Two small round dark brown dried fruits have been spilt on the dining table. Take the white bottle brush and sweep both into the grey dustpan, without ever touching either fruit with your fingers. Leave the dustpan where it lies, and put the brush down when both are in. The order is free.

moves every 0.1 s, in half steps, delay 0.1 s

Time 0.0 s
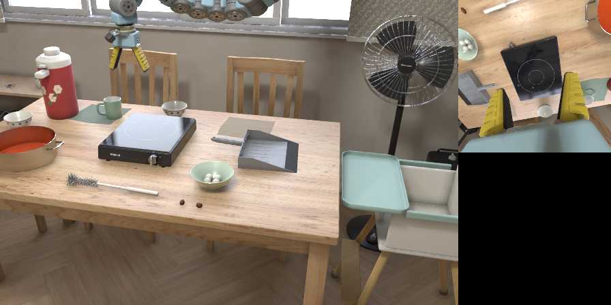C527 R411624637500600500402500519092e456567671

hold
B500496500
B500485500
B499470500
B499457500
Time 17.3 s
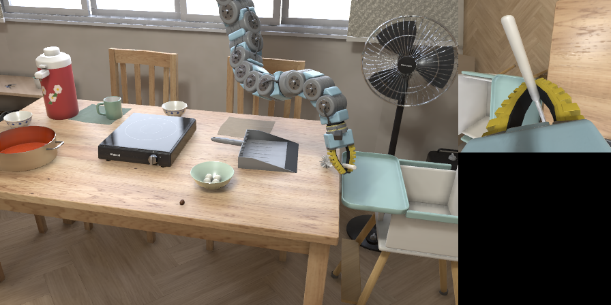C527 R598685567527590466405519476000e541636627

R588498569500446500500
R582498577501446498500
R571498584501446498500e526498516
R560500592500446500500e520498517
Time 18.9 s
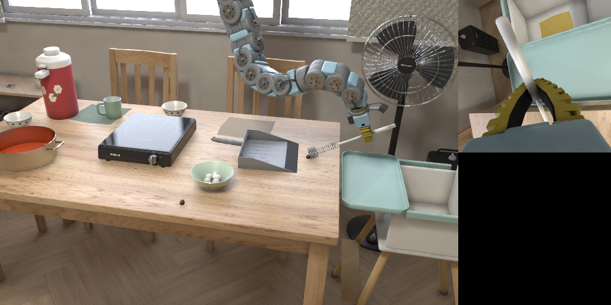C527 R628685625541590512486519403000e551639641

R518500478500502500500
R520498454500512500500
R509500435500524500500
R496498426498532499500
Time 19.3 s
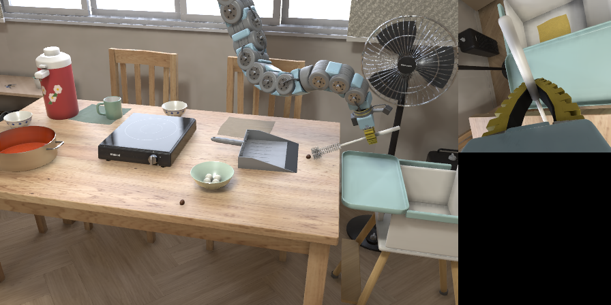C527 R631685618542590510480520404000e555637637

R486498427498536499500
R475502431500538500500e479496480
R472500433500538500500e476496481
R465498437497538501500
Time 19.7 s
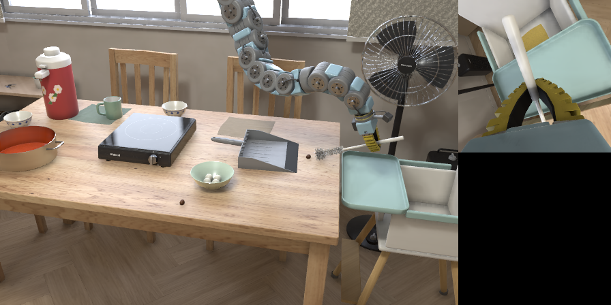C527 R629685604543590501458520411000e553636634

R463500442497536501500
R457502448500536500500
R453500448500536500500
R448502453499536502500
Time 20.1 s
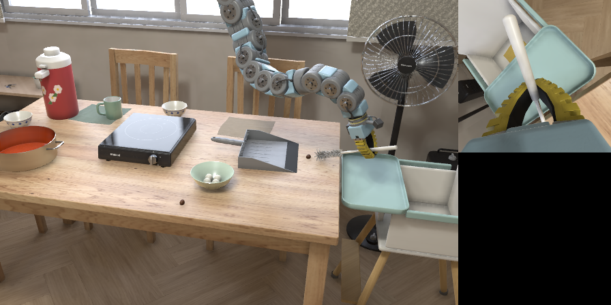C527 R620685591541590488435520427000e548636631

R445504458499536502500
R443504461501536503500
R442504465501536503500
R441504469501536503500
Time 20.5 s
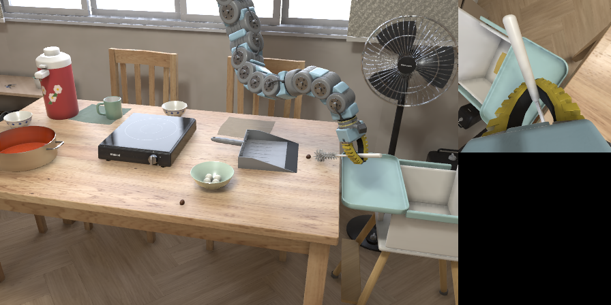C527 R608685581535591477417519447000e541637630

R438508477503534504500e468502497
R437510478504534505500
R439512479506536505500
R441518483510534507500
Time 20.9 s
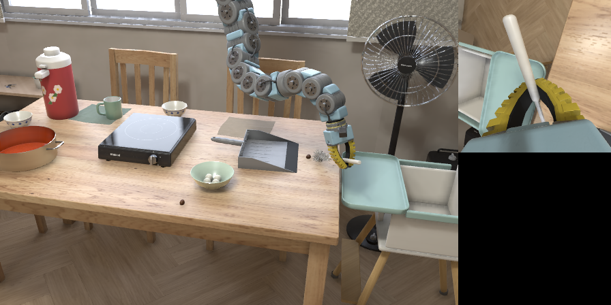C527 R595687576526592471406518472000e534638630

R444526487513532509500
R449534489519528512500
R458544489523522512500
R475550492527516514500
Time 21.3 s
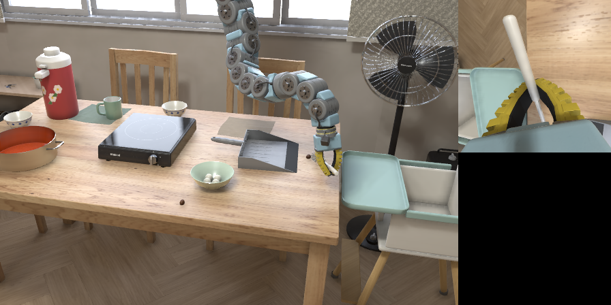C527 R582693572513596476401513497000e533639627

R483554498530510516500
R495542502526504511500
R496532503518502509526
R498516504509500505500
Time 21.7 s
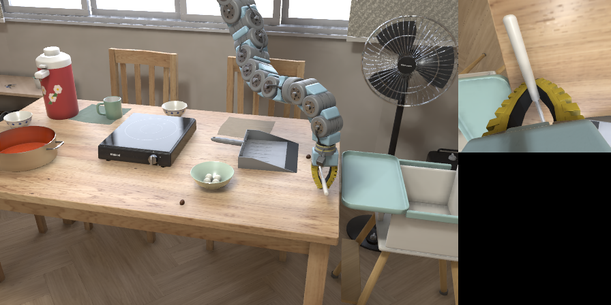C527 R578704571502600496400503508000e542635620

R502504501
hold
R500500500
hold
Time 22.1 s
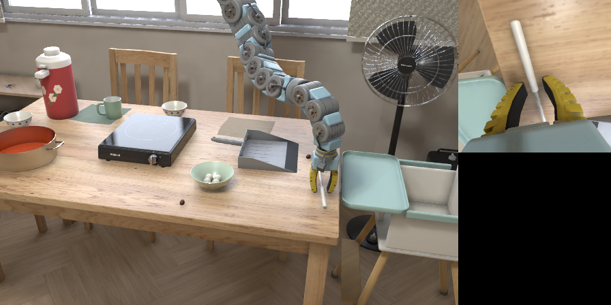C527 R578706571500600500400500508033e545633618

hold
hold
hold
R500500496
R500500491
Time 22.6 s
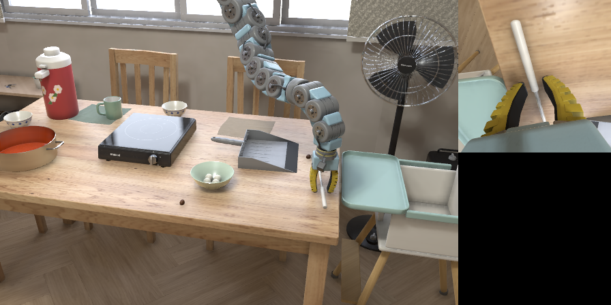C527 R578706571500600500400500508033e545634618

R499500488
R498502490
R500506491
R502508496
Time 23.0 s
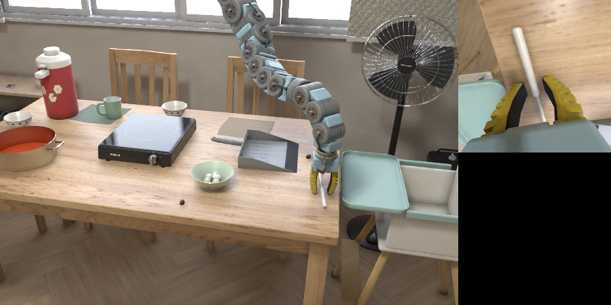C527 R577707569500600500400500508033e546632617

R500500500
R500500500500500500500
hold
hold
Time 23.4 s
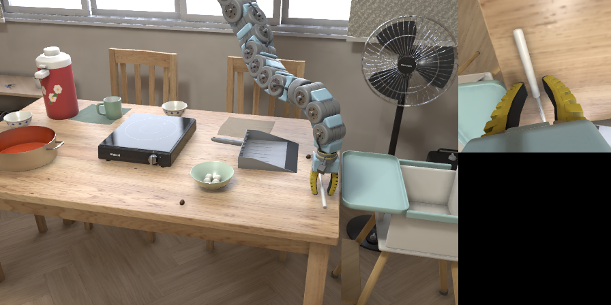C527 R577707569500600500400500508033e546632616

hold
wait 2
R500502500500500500467
hold
hold
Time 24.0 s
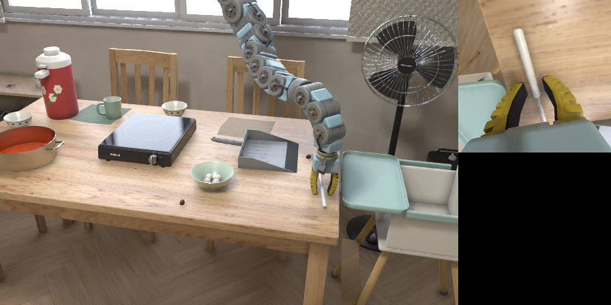C527 R577707569500600500400500508030e547632616

hold
hold
hold
R500488500
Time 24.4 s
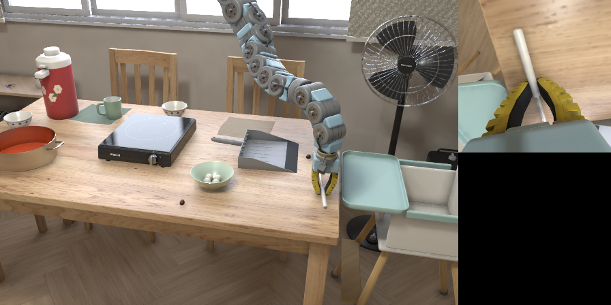C527 R578707569500600500400500508010e547632616

R504472502499498502500
R522456509496482500500
R548446520491462500500
R569448532487448500500
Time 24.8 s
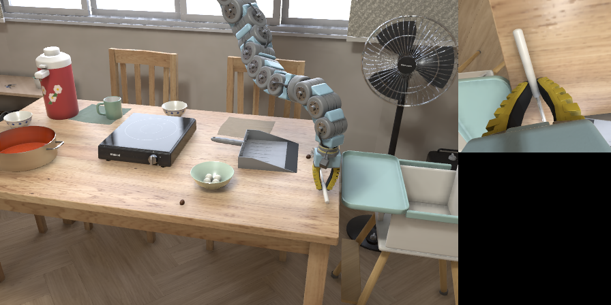C527 R579701570500600498400500502010e546631617

R583454539486442497500
R590462547485438494500
R593468555486436493500
R596470563487438491500
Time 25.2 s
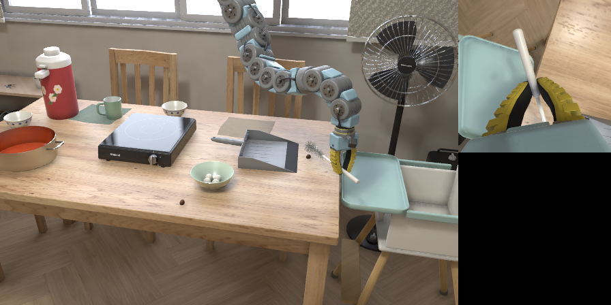C527 R596691578505599488408500460010e552631626

R595470568489440490500
R592470575489442490500
R587470579490446488500
R579472586493448487500e515502532
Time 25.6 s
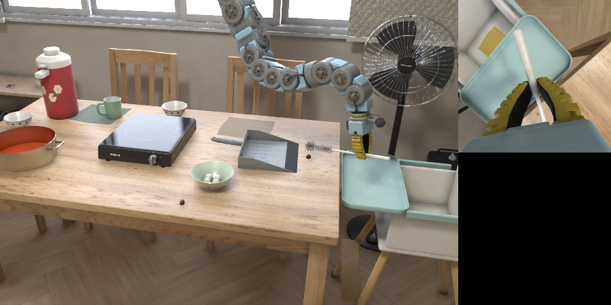C527 R617684593519597484436499423010e558632635

R574470588496448487500e512500529
R563472587497454489500e514500530
R551476579498460490500
R536484557499472493500
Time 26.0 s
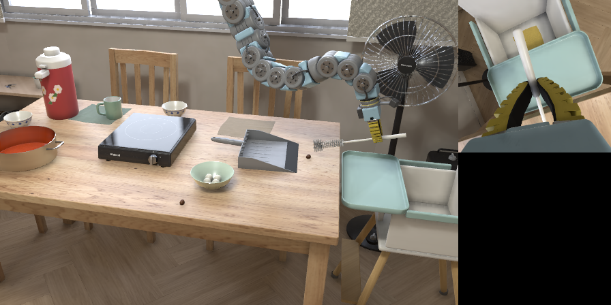C527 R635677615534593490473499404010e562633644

R521488533500484496500
R510494516502492496500
hold
R500500500500500500500
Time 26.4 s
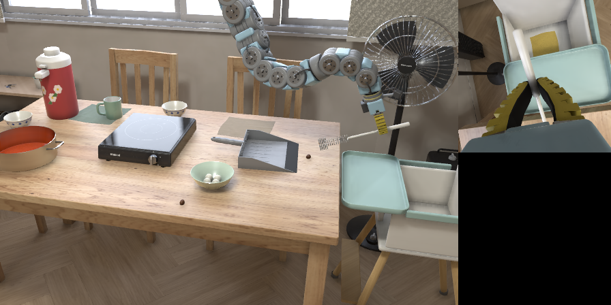C527 R639675622538592494485500401010e563633645

hold
R500500500
R498512499
R496528500
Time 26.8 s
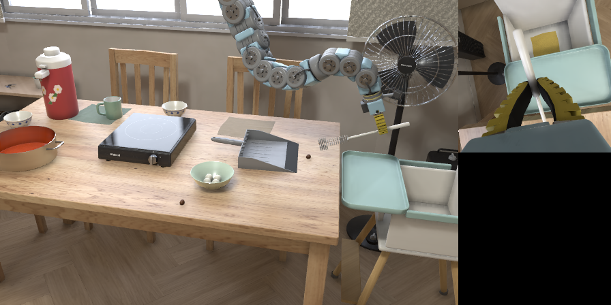C527 R639675622538592494485500401010e563633645

R490540502
R483544502
R473532504
R466516505
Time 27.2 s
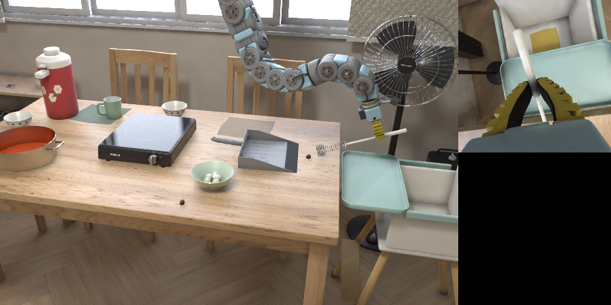C527 R637683622538592494485500401010e561637647

R461506505
R461500505
R459500506
R455502508
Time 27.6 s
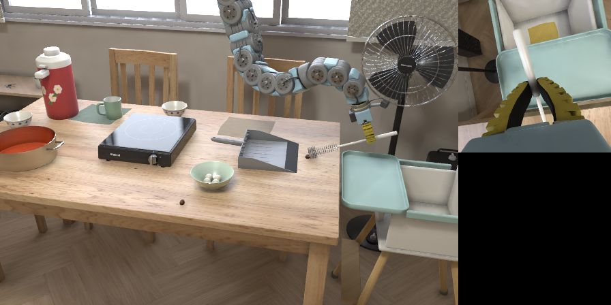C527 R627685623538592494484500401010e550641648

R453500507
R454498505
R454494505e458504498
R455494508e458504498
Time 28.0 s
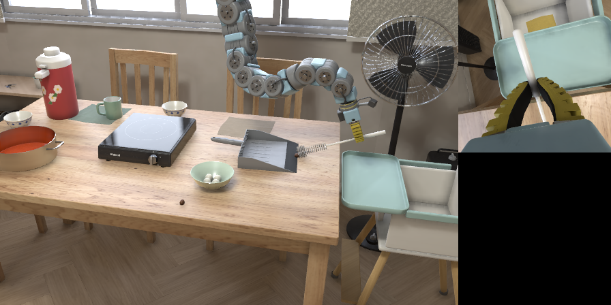C527 R617684625539592494484500401010e541643649

R454496505
R456494506
R454500505e454502498
R452506506e446498490
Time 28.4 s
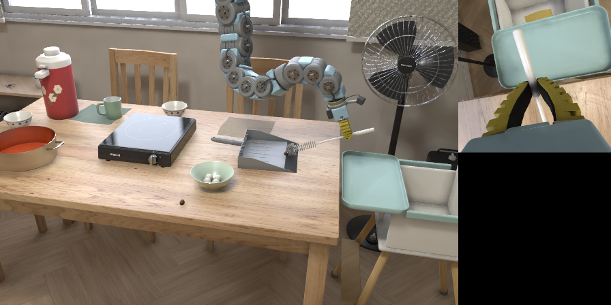C527 R607683627539592494484500401010e531645649

R452502506e444494487
R458500507e447490486
R464502504e456490489
R471500503e468492492
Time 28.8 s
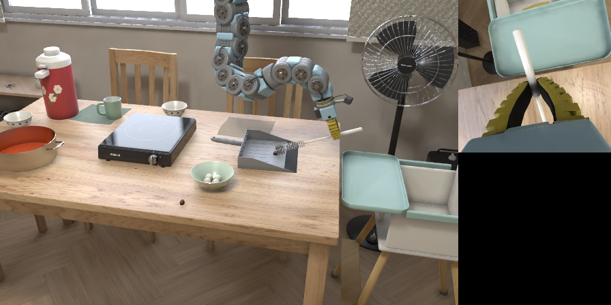C527 R598683628538592494484499401010e522643647

R487496502e482492491
R503488499e497486485
R524470497e516468470
R537456494e527454458
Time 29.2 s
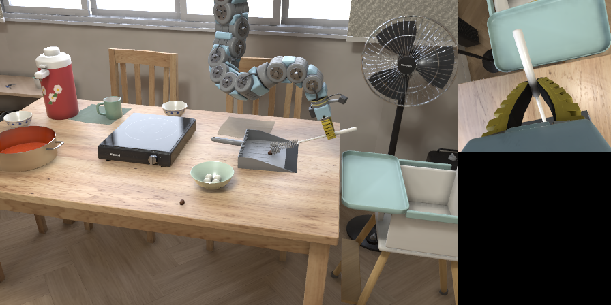C527 R595682628538592494484500401010e517641645

R531456493e521452459
R515464497e509460469
R503482499e501478485
hold
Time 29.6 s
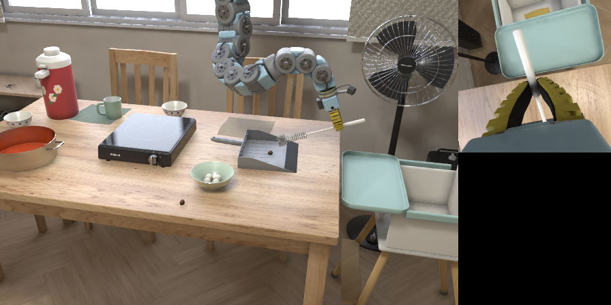C527 R600673627538592494484500401010e522631637

hold
hold
R489502492499504502500e486490493
R472504481501512503500e472480485
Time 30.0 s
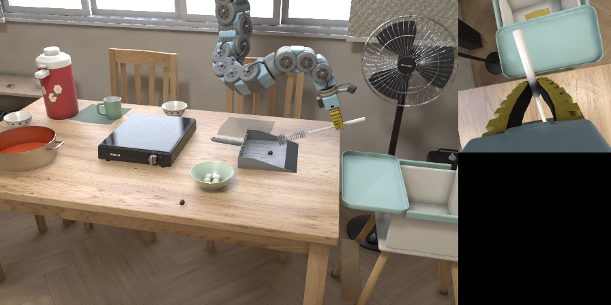C527 R600673627538592494485500401010e522631636

R444510464502524505500e452476484
R422514450503532508500e438482488
R404512441503538508500e433492494
R396506439503544508500e429490497
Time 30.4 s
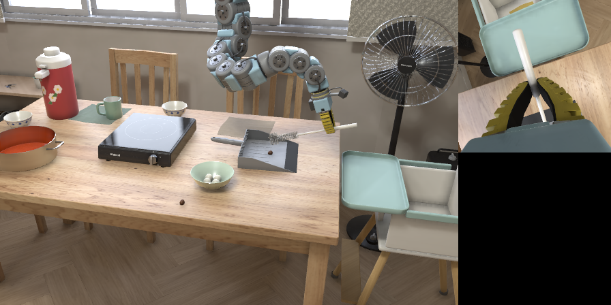C527 R589675620533594489469500405010e512627633

R393490442504546509500e431478493
R392476444504544509500e435474491
R391476445505546507500e437480494
R388484451507548508500e440486498
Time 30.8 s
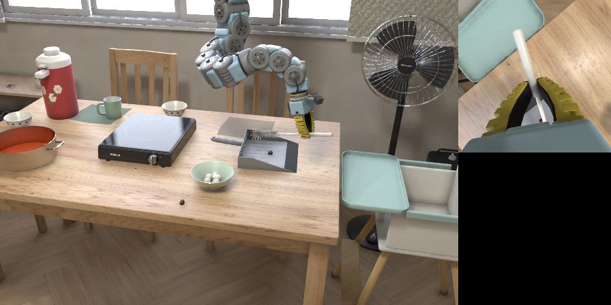C527 R562672606522596481435500424010e492622632

R386494454507548508500e442492503
R384502453506550505500e442496508
R385508456504550505500e443498511
R385508456504552505500e444496512
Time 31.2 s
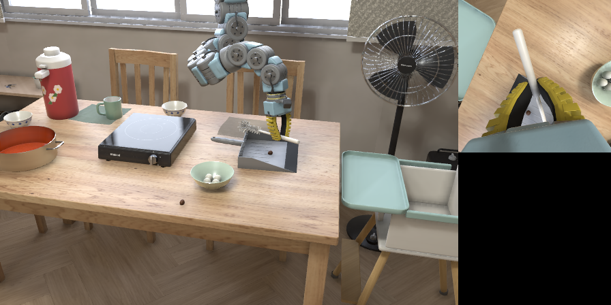C527 R537672596511597480412500453010e479621634

R384508458505552503500e447496511
R383506457504554502500e450496510
R382506459504554502500e452494506
R384506458501554503500e459498506
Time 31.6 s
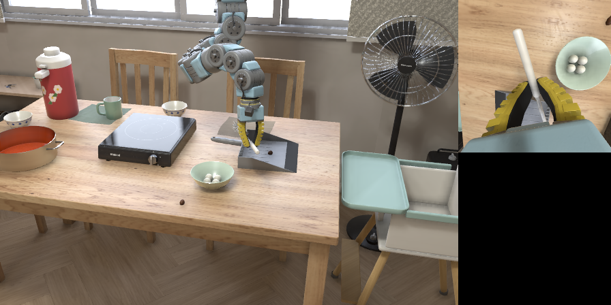C527 R514673587503598481401501487010e470620636

R385510456499554502500e466506505
R383516457499556502500
R383508457498554504500
R384498458495554504500
